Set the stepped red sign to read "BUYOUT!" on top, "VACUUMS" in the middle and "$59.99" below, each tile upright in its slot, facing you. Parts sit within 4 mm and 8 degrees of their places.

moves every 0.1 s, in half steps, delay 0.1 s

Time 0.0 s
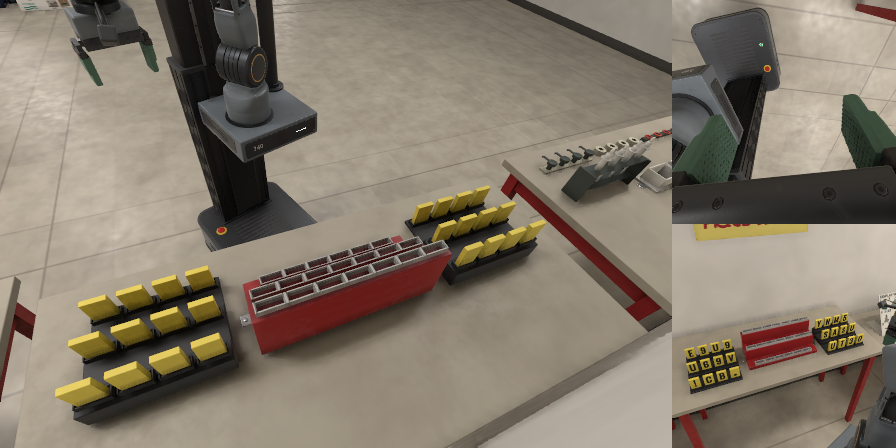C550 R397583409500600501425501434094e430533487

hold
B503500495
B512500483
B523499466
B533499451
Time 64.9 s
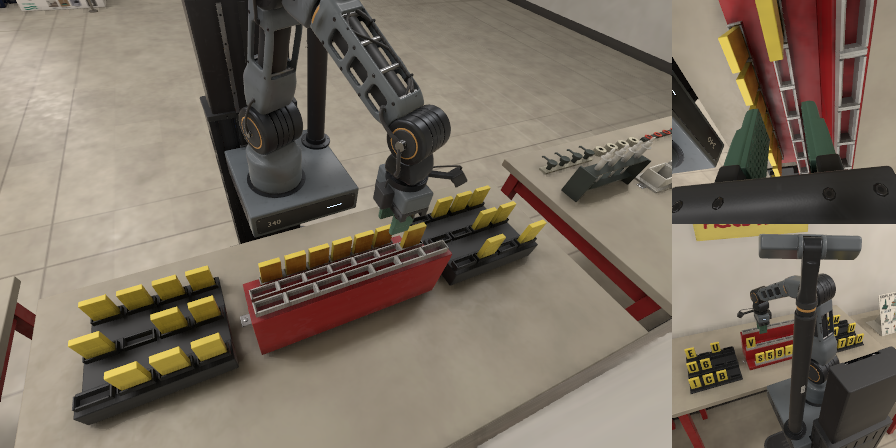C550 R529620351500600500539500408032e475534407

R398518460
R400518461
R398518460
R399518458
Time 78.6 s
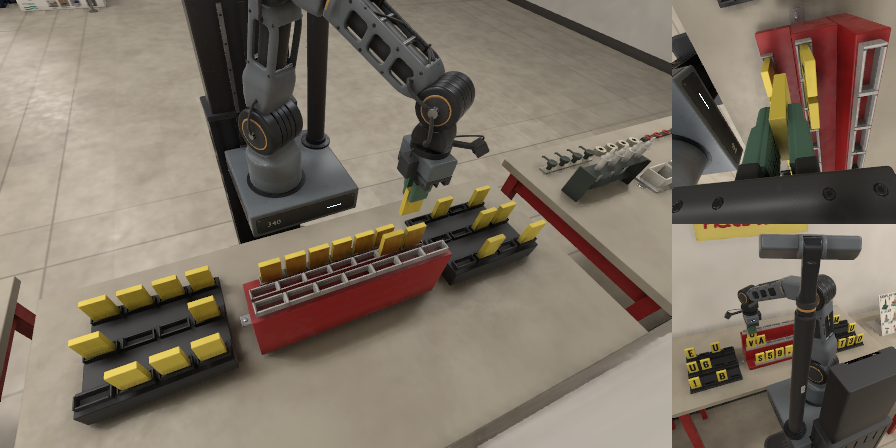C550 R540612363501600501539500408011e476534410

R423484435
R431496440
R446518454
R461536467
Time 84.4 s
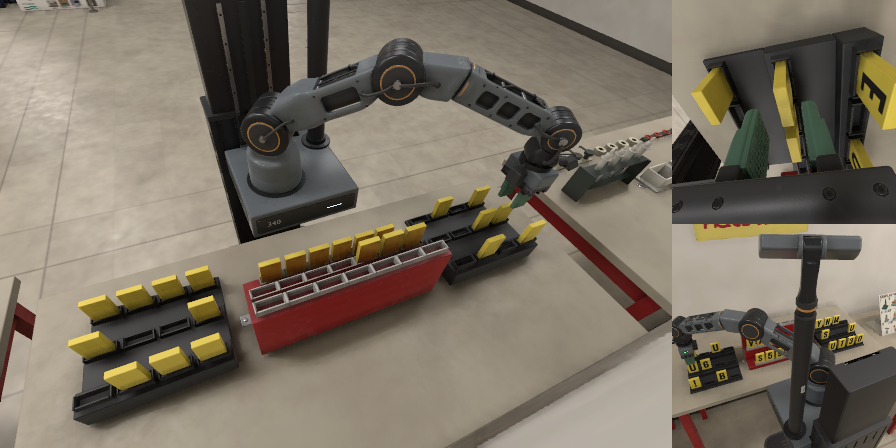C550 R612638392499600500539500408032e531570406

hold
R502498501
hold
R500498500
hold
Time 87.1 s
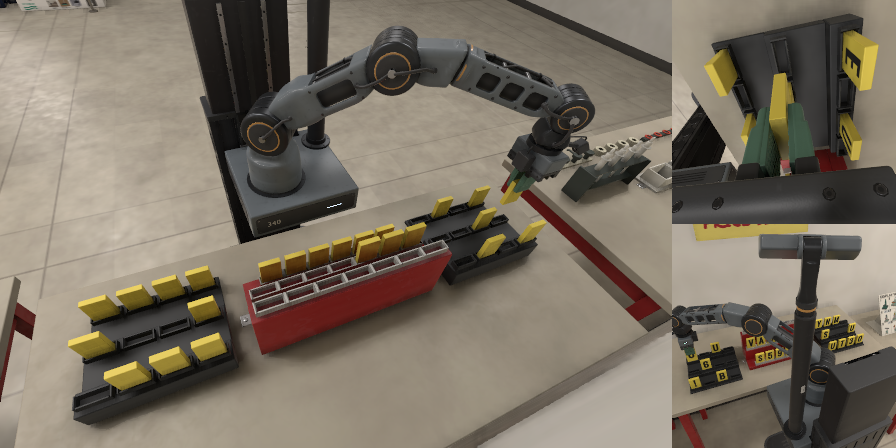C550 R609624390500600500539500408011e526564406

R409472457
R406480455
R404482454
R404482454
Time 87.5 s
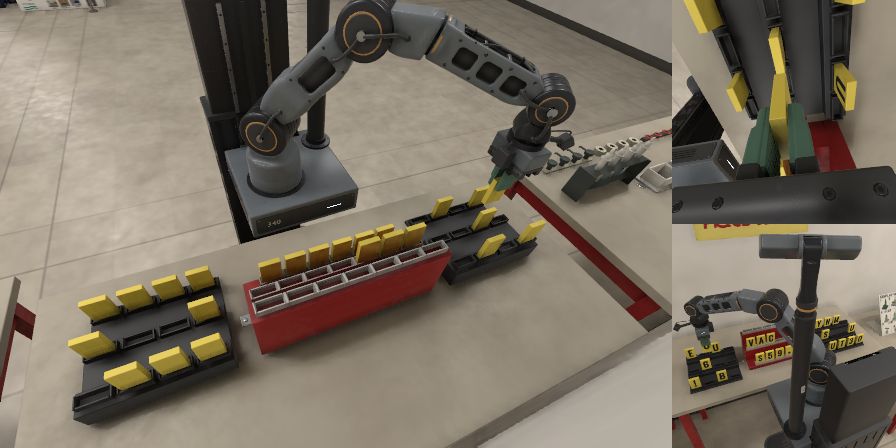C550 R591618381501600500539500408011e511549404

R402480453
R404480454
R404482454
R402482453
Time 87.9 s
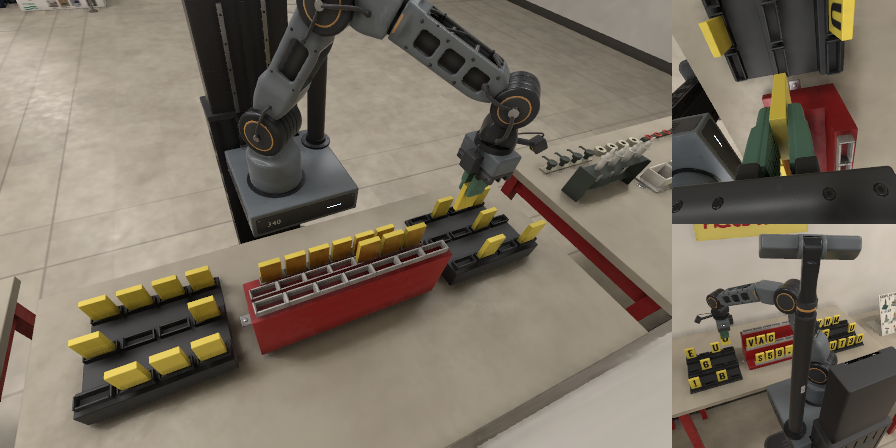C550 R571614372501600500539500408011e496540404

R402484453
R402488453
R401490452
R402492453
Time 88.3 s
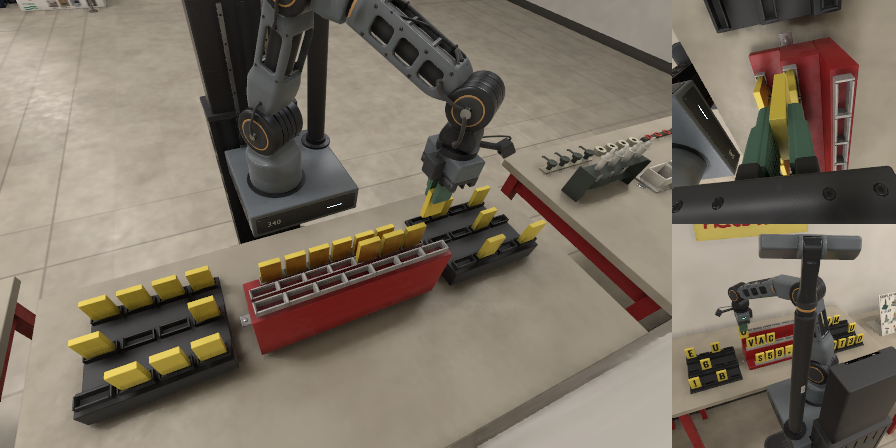C550 R550610362501600500539500408011e482535406

R402492453
R401492452
R403492451
R407496453
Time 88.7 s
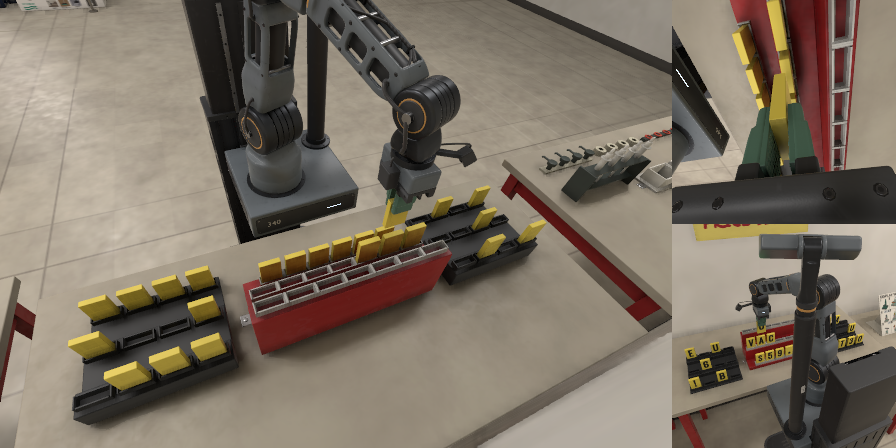C550 R529609352501600501539500408011e473533410

R414504457
R432522466
R454540475
R476558486
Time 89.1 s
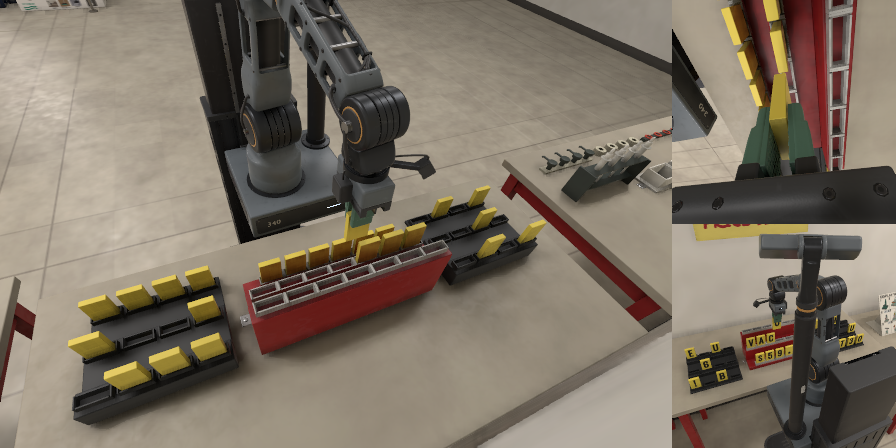C550 R512610344501600501539500408011e469533412

R491566492
R498562499
R500548500
R500526500
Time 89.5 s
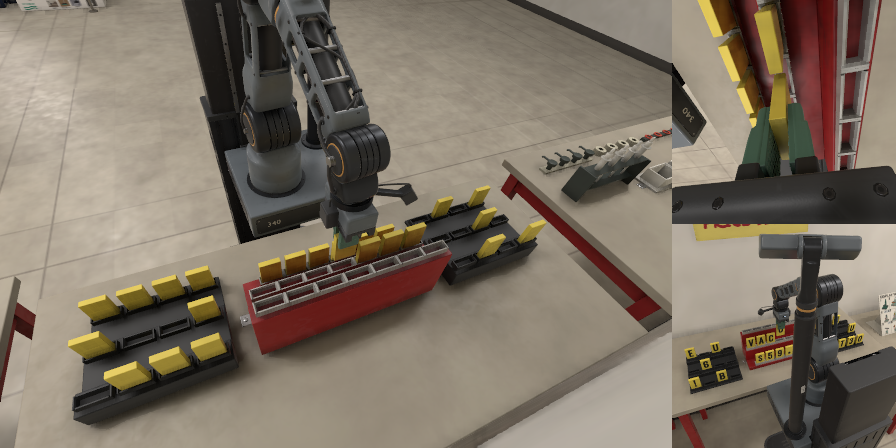C550 R508623342500600501539501408011e471533407

hold
hold
hold
R500510500
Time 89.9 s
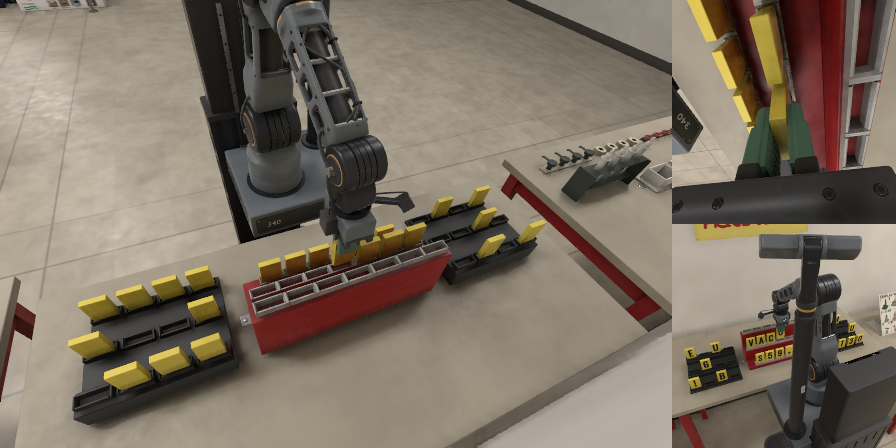C550 R508626342500600500539500408011e472534406

R500518500
R500524500
R500524500
R500524500
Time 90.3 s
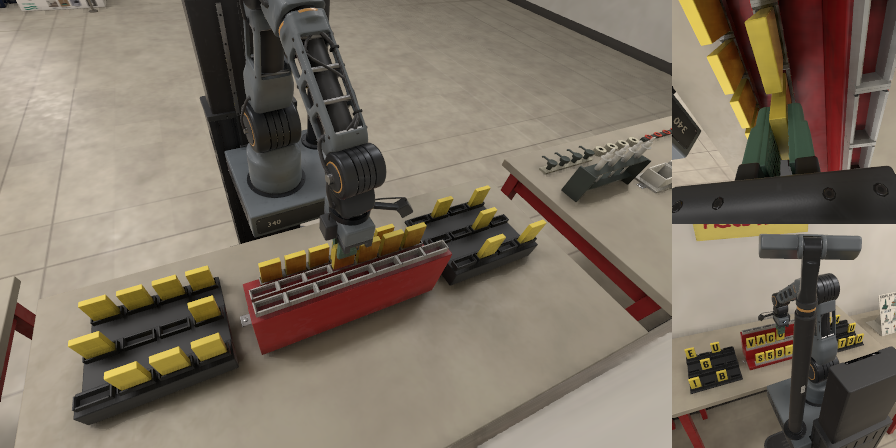C550 R508630342500600501539500408011e473534404

R501520498
hold
R500502500
hold
hold
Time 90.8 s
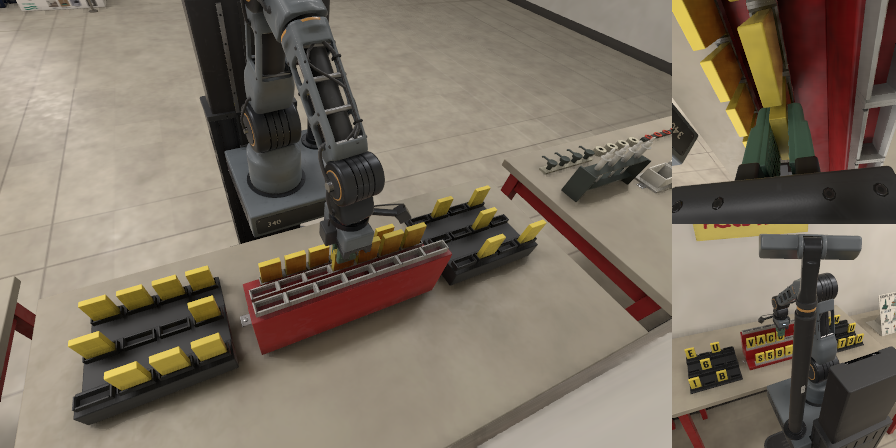C550 R509633342500600500539500408011e474534402

R500502500500500500510
R500502500500500500508
hold
hold
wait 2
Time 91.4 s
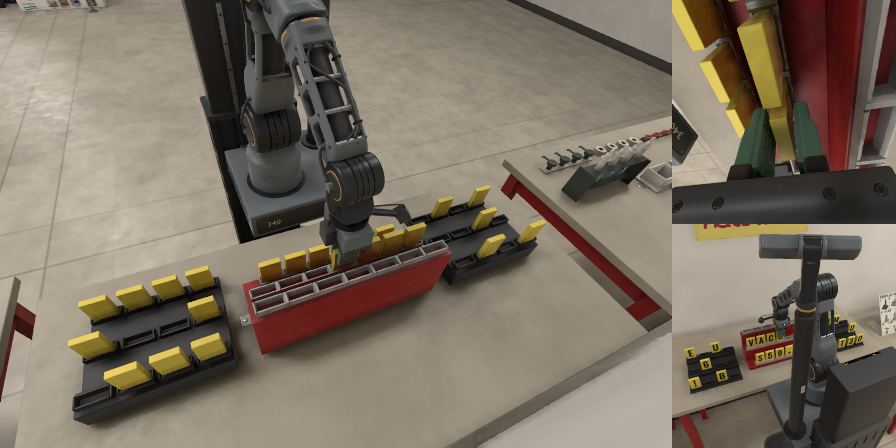C550 R509634342500600500539500408019e474535402

R500494500500500500513
R500482500
R497466501
R494448499
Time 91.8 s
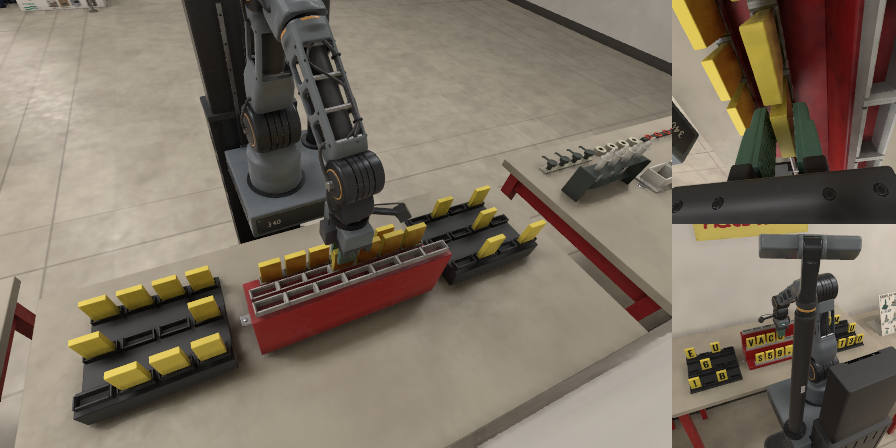C550 R509632342500600500539500408020e473534403

R482444499
R463454499
R441476497
R420500494
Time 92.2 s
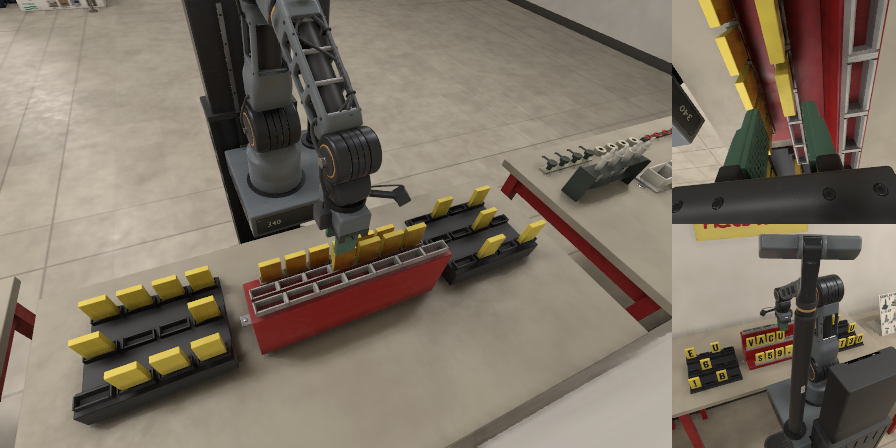C550 R505622342500600500539500408032e469533409

R408520494
R403530495499500502500
R401534494
R401534494
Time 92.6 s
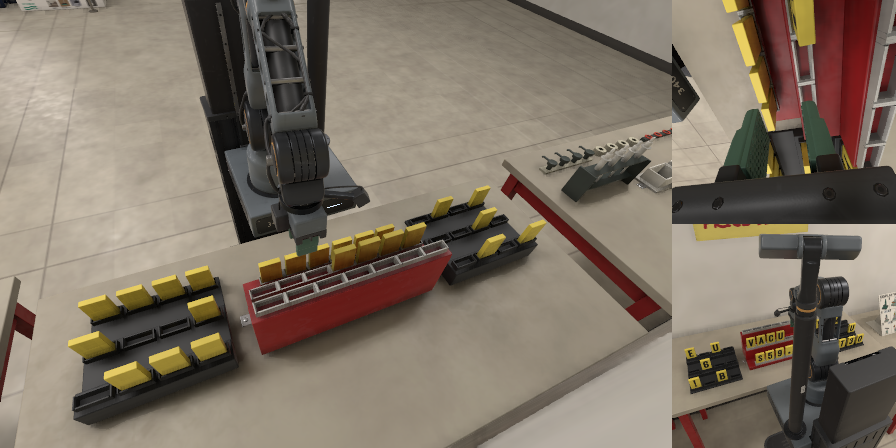C550 R486624341501600500539500408032e466533412

R401536494
R401536494
R398536495
R399534493
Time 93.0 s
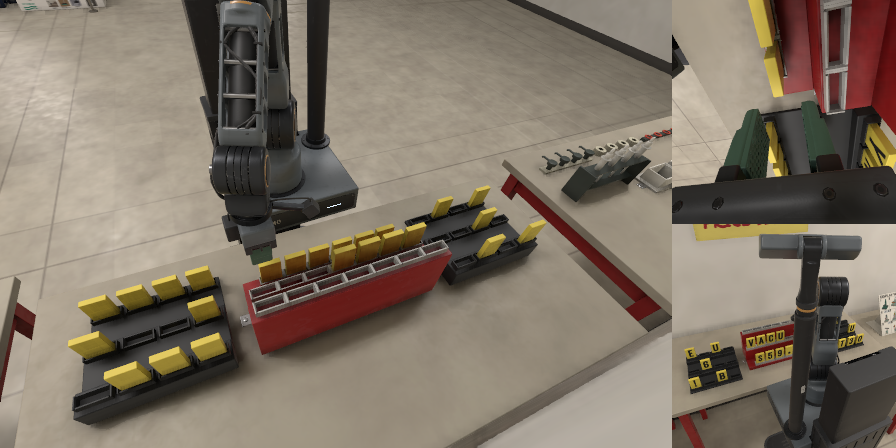C550 R466631340501600500539500408032e465533409

R403534495
R405534494
R415530493
R433526495
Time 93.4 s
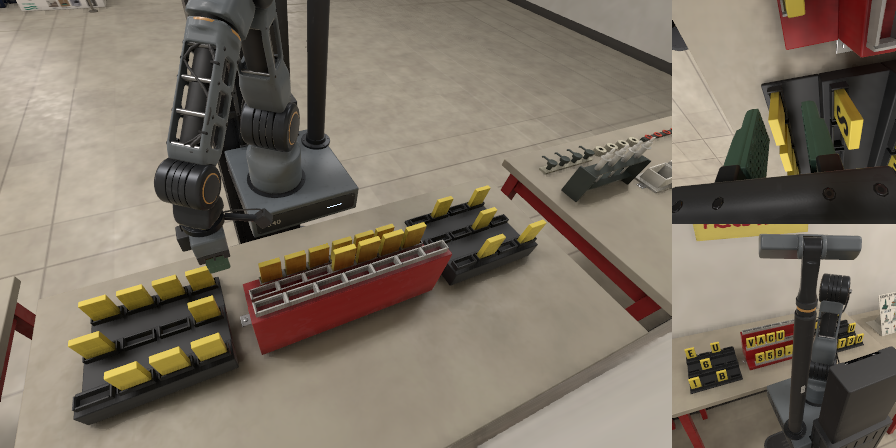C550 R445638339501600500539499408032e461534402

R457518498
R479510499
hold
hold
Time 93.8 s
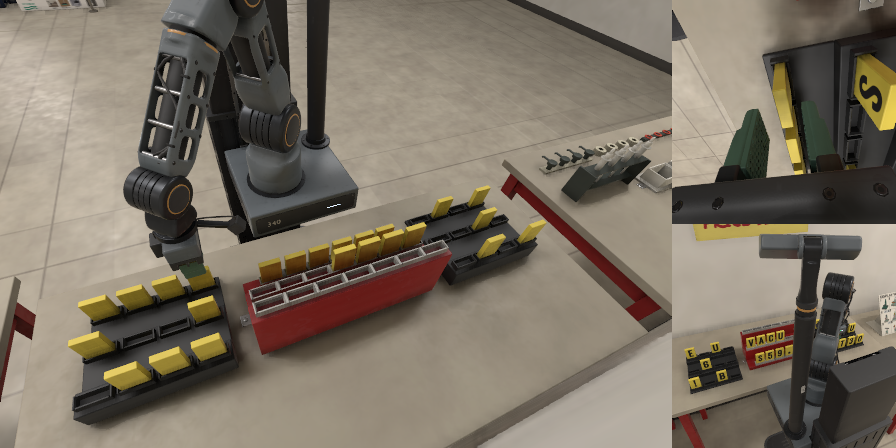C550 R435642338501600500539500408032e457535397

hold
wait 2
R501502498
hold
hold
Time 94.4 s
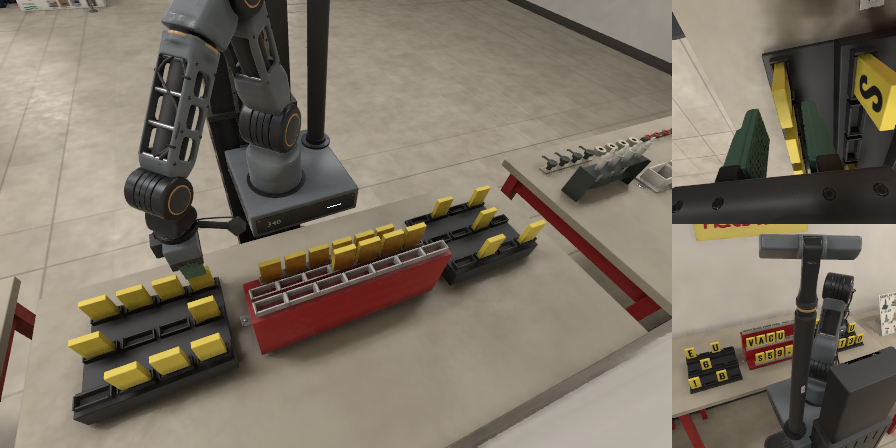C550 R435643338500600500539500408032e457536397

hold
R500520500
R500540500500500500482
R500546500
R500538500
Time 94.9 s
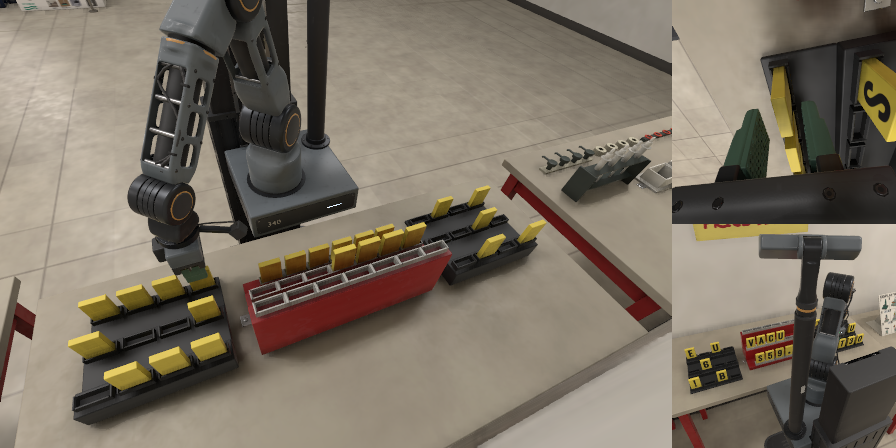C550 R435647338500600500539500408032e456537394

R500522500
hold
R500500500
R500500500500500500486
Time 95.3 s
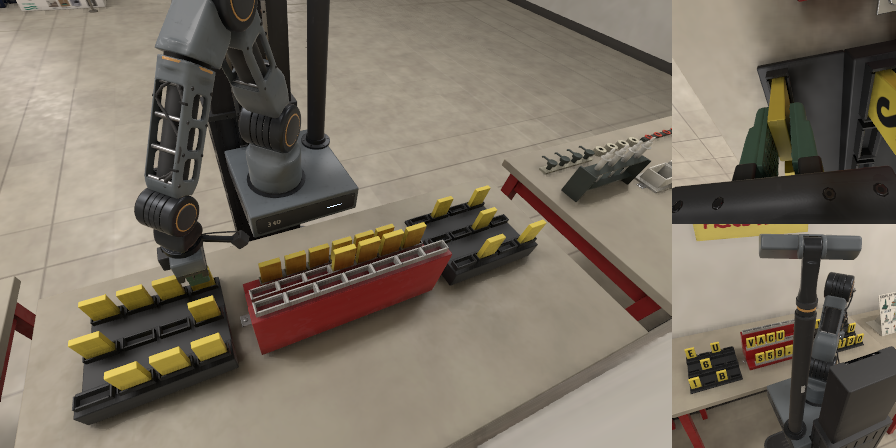C550 R435652338500600500539500408014e454538390

hold
hold
hold
R500498500
R500490500
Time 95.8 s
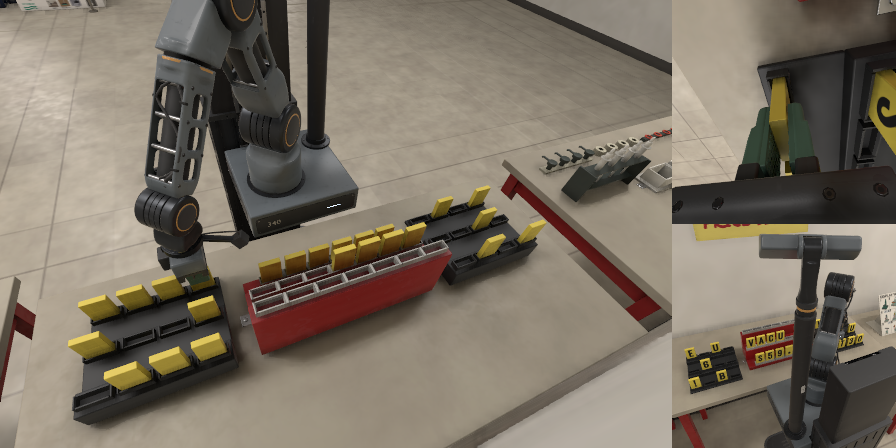C550 R435652338500600500539500408011e454538390

R500476500
R503454499
R505436499
R519430500
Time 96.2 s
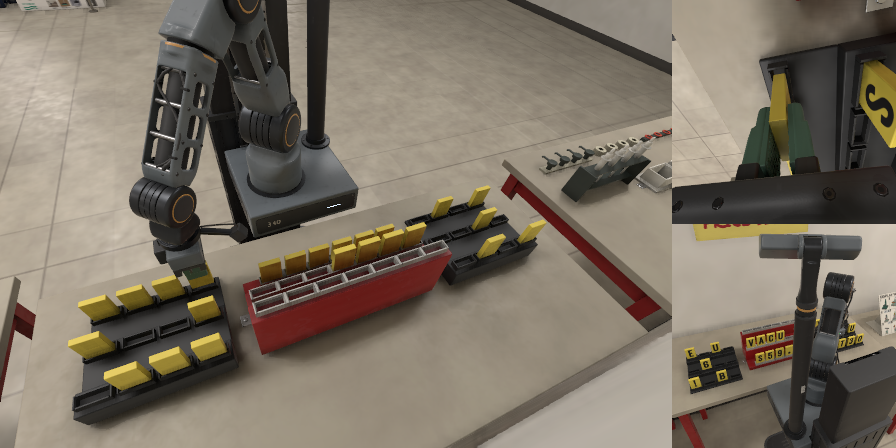C550 R436645338500600500539500408011e456537394

R537432501
R559440498
R576454497
R588466497
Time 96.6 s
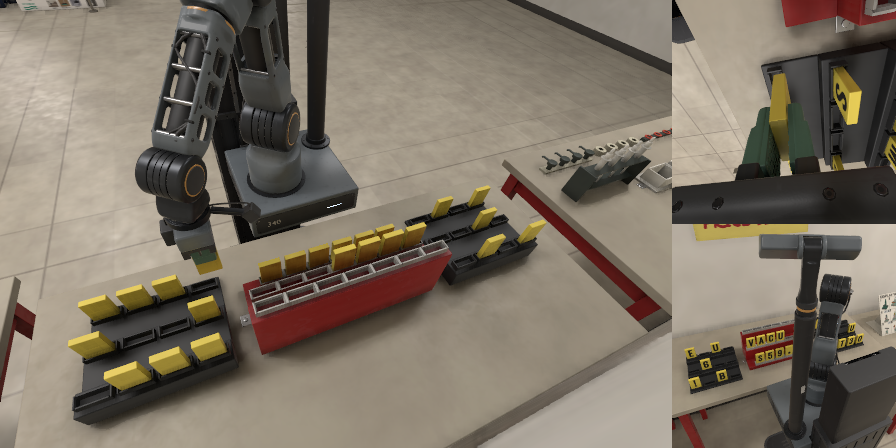C550 R445631337500600500539500408011e461534405

R596474499
R600482500
R602490498
R603496496
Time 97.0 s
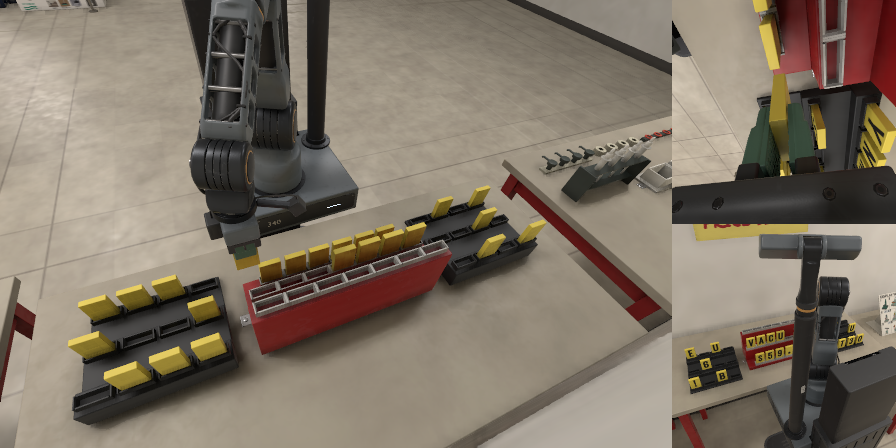C550 R465626337499600500539500408011e464533410

R602500498
R597502498
R593502497
R578504498
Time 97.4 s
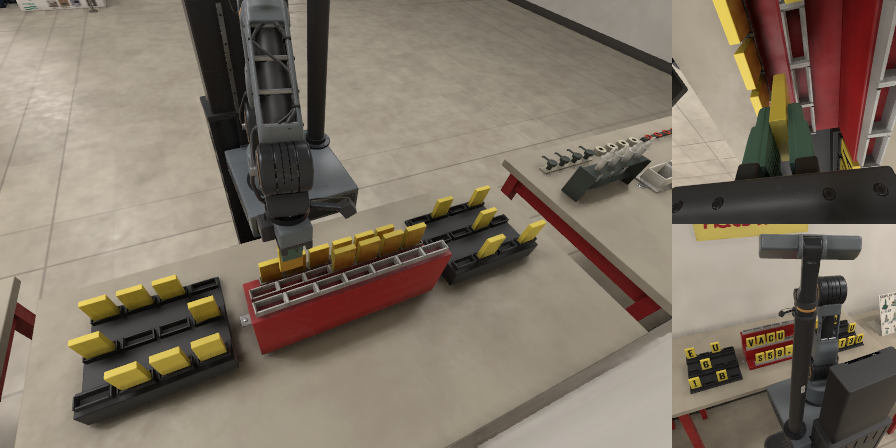C550 R486626337499600500539500408011e467533408

R559504498
R533502499
R512502500
hold
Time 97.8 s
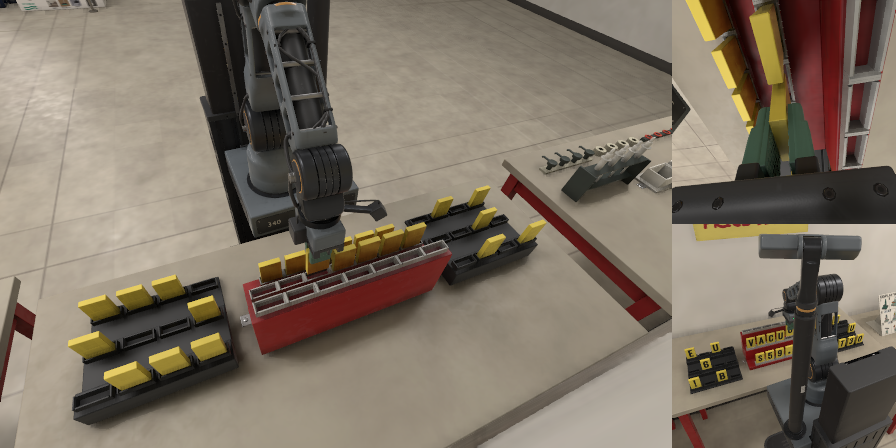C550 R496626337500600500539500408011e470534405

hold
R500510500
R500520500
R500526500
R500526500
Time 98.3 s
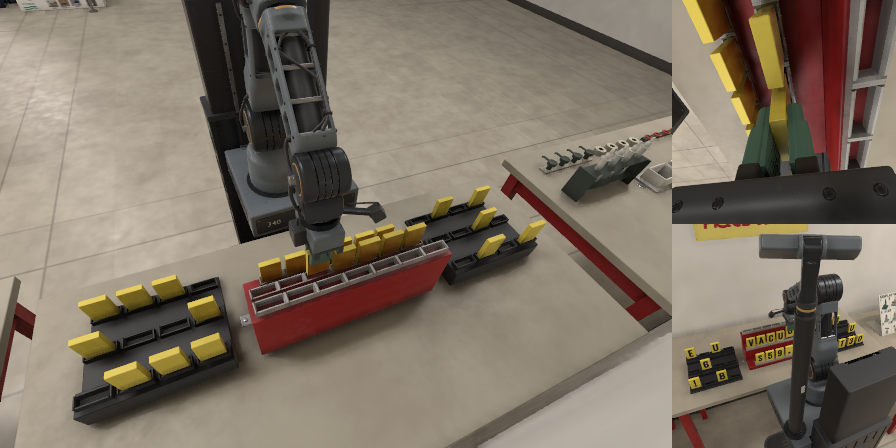C550 R496628337500600500539500408011e470534404

R498522499
R498518499
R500510500
R500504500
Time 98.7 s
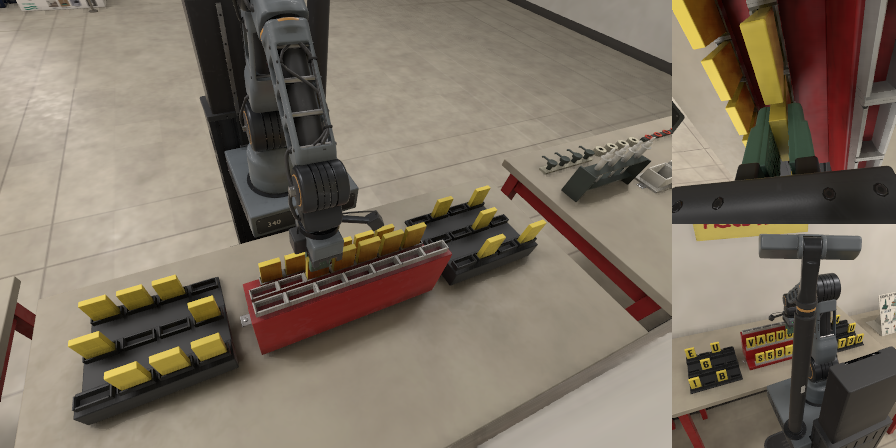C550 R496633337500600500539500408011e471534401

hold
hold
R500502500500500500510
R500502500500500500508
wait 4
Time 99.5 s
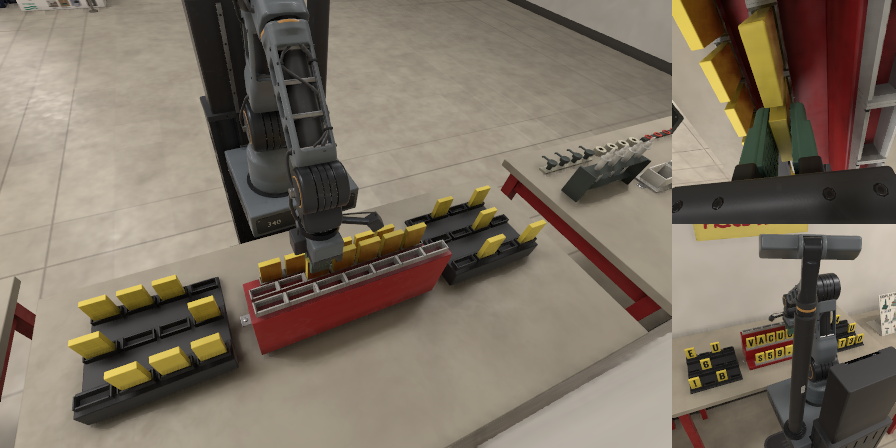C550 R496634337500600500539500408019e471534401

R500494500500500500513
R500482500
R498464499
R495446497
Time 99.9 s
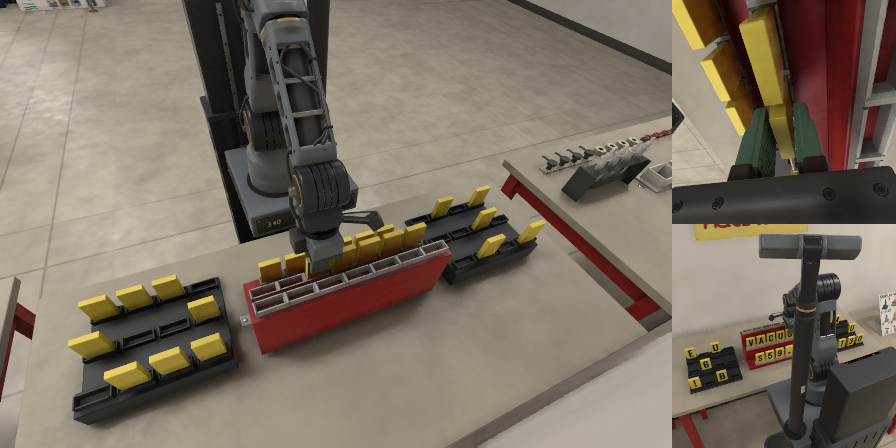C550 R496632337500600500539500408019e471534402

R486440489
R470446480
R451462466
R433484453
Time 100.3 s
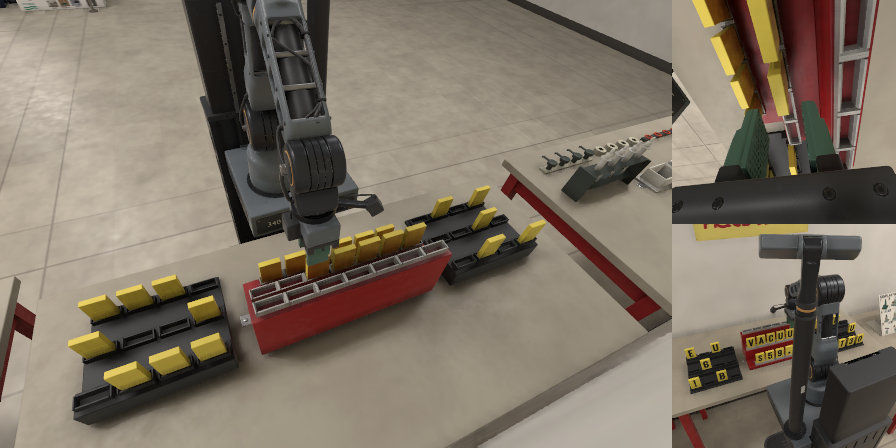C550 R493621334500600500539500408032e468533407

R419500444
R414508441
R412510440
R412512440
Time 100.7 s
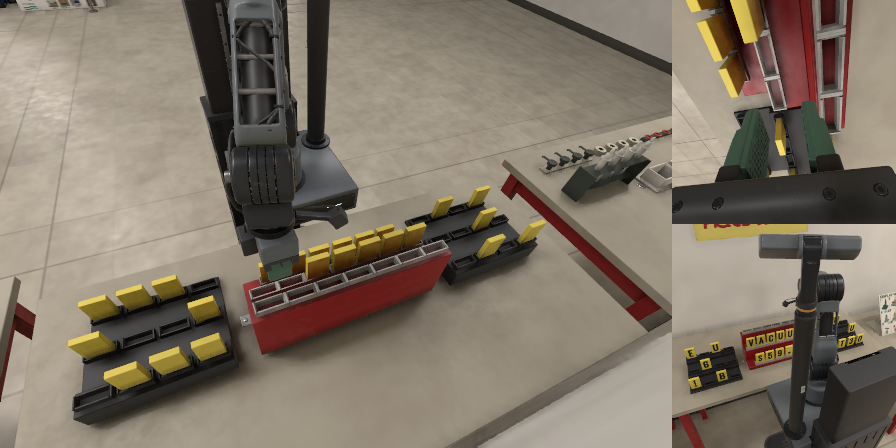C550 R477619323501600500539500408032e467534400

R412514440
R415518440
R415520440
R415524440
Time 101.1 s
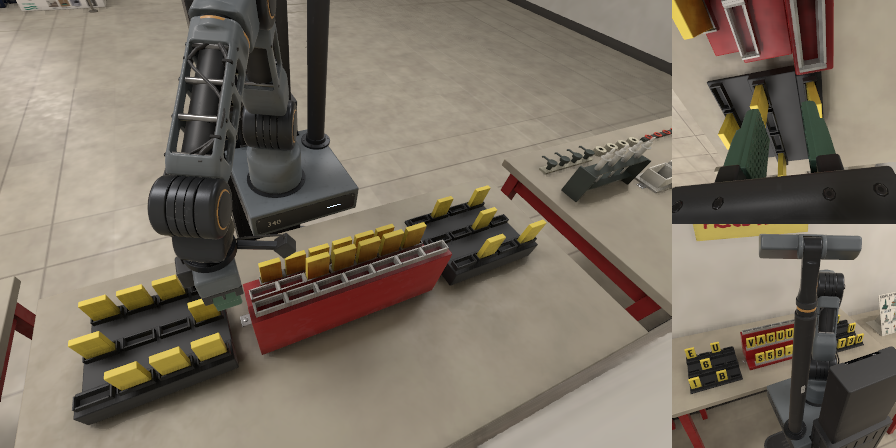C550 R459622311501600500539500408032e463538388

R414524441
R412526440
R416526442
R420526443499500502500
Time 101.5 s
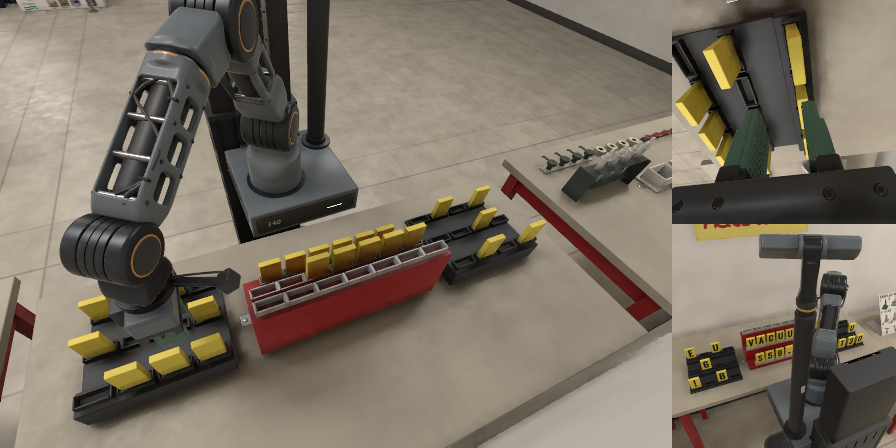C550 R440627298501600500539500408032e456545376

R430522449
R443520459
R463516476
R484508488
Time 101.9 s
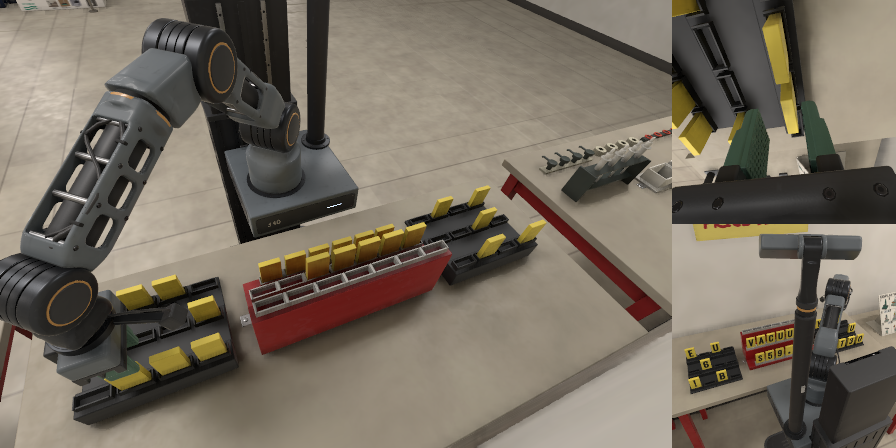C550 R426631288501600500539500408032e449555365

hold
hold
hold
R503520499
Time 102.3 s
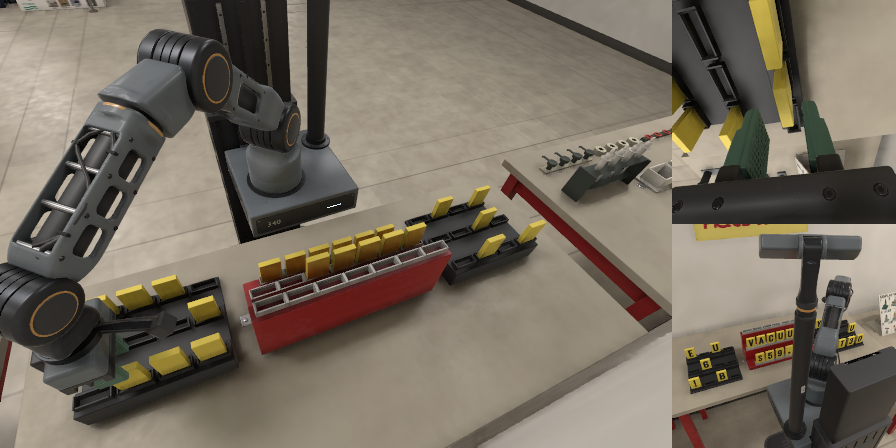C550 R423633287500600500539500408032e447557364

R503540499500500500482
R501548498
R500540500
R500522500
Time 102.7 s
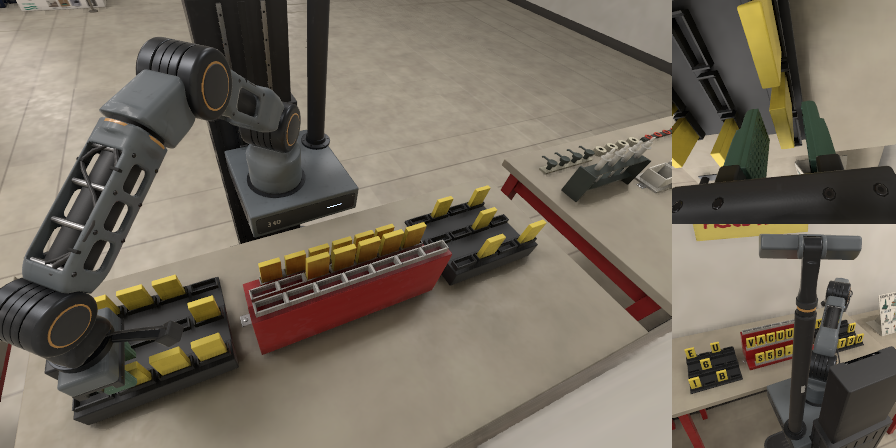C550 R424640286500600500539500408032e447559362

R500508500
hold
R500500500500500500486
hold
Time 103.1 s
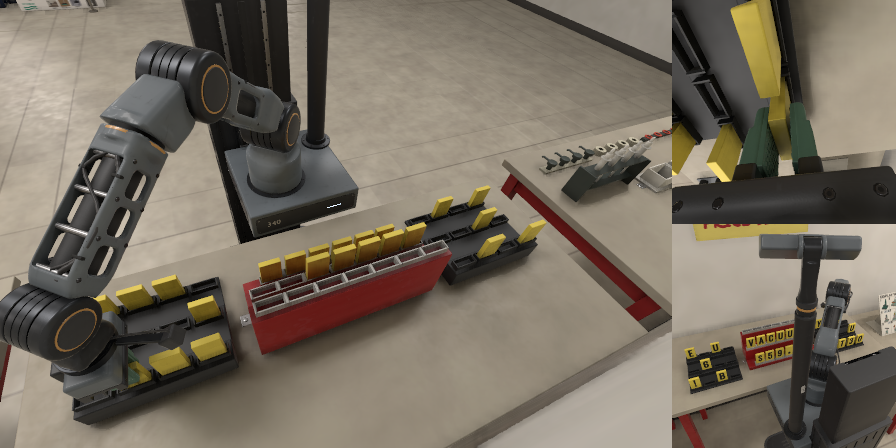C550 R424642286500600500539500408012e447560361

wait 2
R500498500
R500488500
R500472500
R500448500
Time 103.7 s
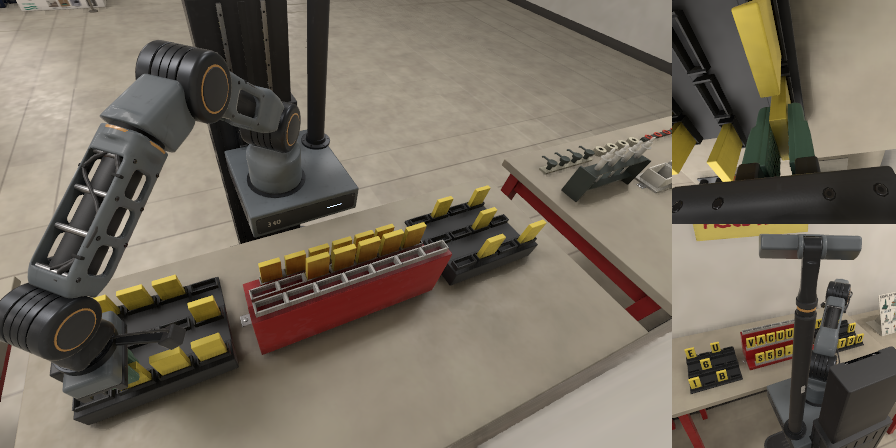C550 R424641286500600500539500408011e447559362

R502428501
R509416508
R522416518
R541432532
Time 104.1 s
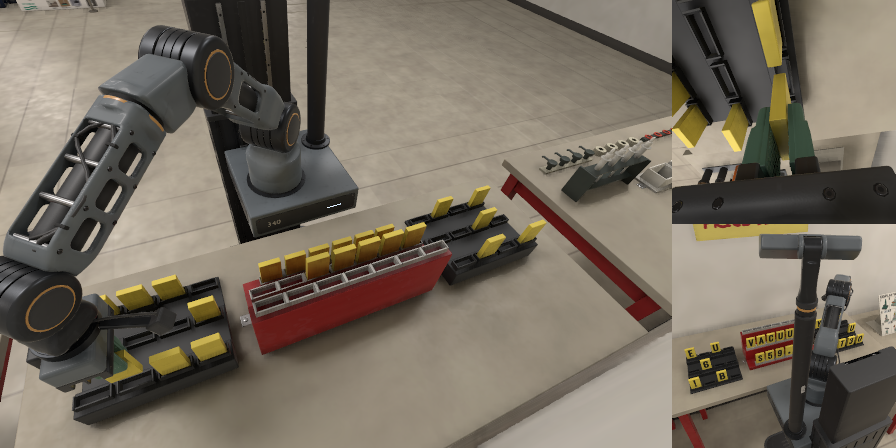C550 R424627287500600500539500408011e448555365

R560452543
R576472555
R587486564
R592492569
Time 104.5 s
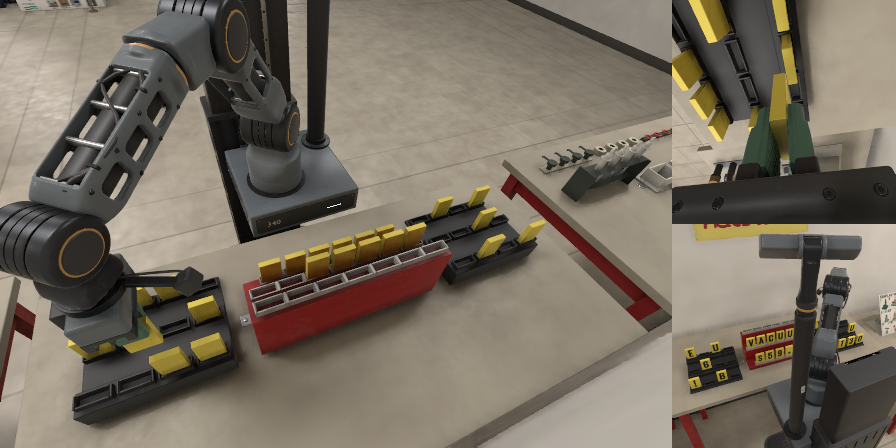C550 R436616295500600500539500408011e455545376

R590492568
R590498568
R588506567
R587520564
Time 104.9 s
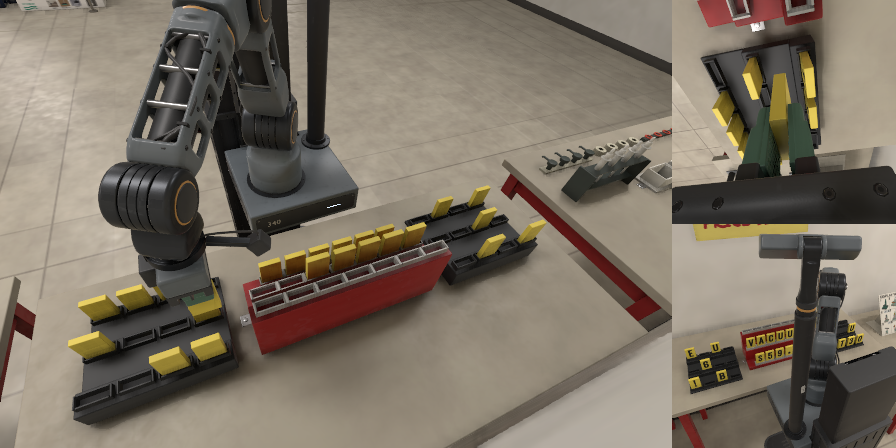C550 R455615310500600500539500408011e462537390

R586530563
R582538561
R576540555
R563536547
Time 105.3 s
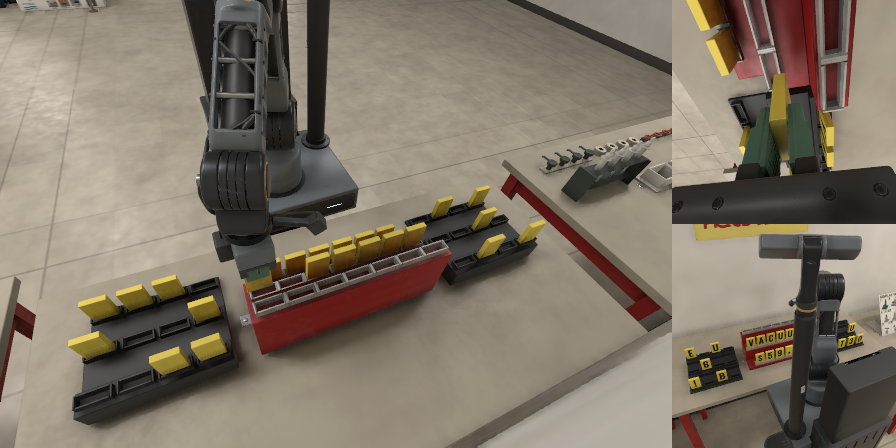C550 R473620323499600500539500408011e466534400

R548530536
R527516521
R510506506
hold
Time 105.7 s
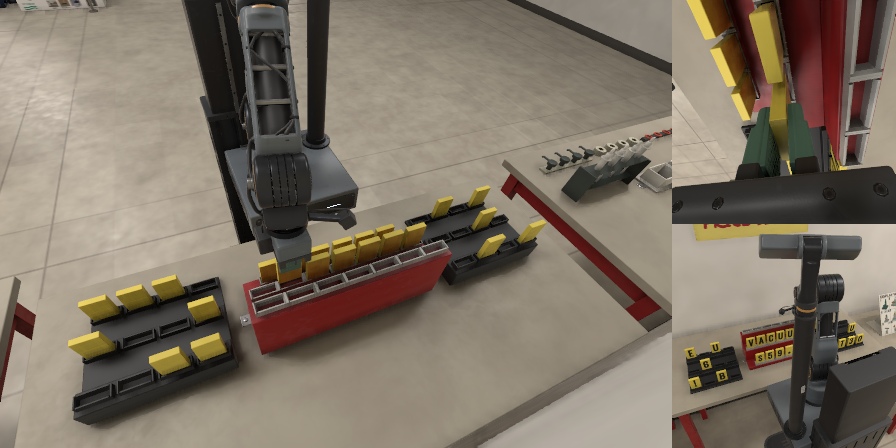C550 R483626331500600500539500408011e468534403

hold
R501508498
R503518499
R503524499
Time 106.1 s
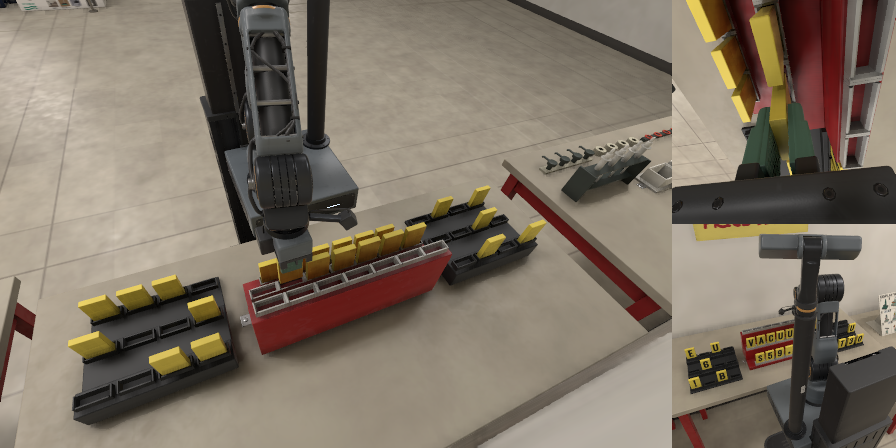C550 R484627331500600500539500408011e468534402

R500524500
R500522500
R500520500
R500512500
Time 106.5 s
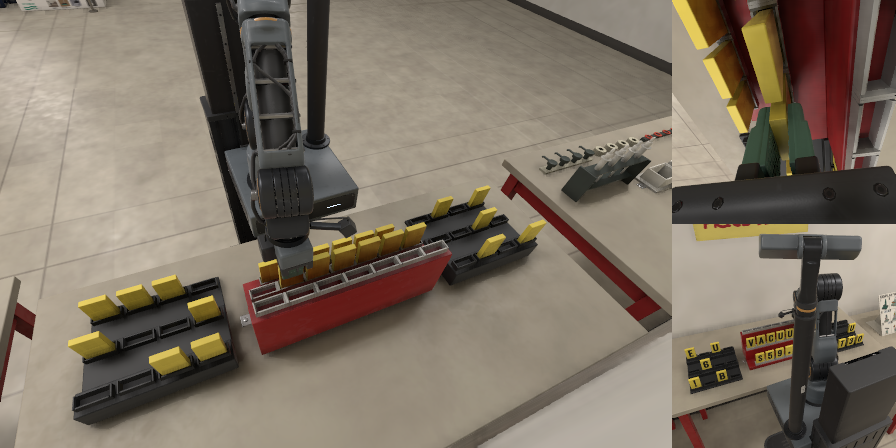C550 R484632331500600500539500408011e469535400

hold
hold
R500504500500500500510
R500504500500500500508
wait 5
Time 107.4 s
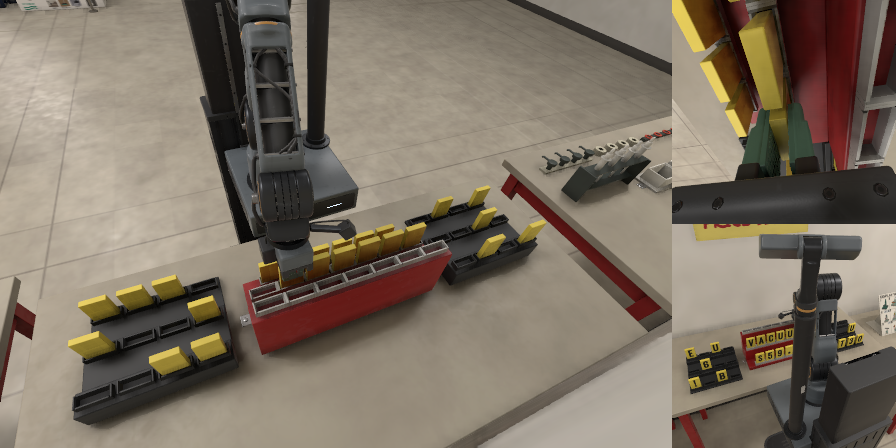C550 R484633331500600500539500408011e469535399

hold
R500500500
hold
R500492500500500500513
R500482500
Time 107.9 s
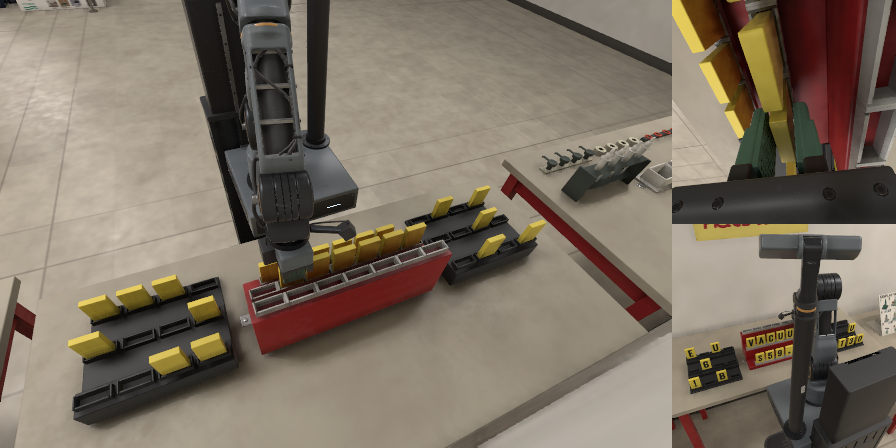C550 R484634331500600500539500408019e469535399

R498464499
R494446499
R481442493
R463454487
